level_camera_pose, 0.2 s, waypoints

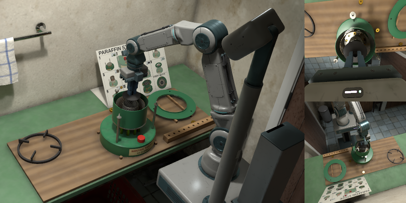R 27 969 1418, 0 100 0, 80 0 60, 13. Base. Camera 1253, 7 58 81, 99 -12 0
R507742605500600500580500560013 B500500500

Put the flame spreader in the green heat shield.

R507743605500600500580500560009
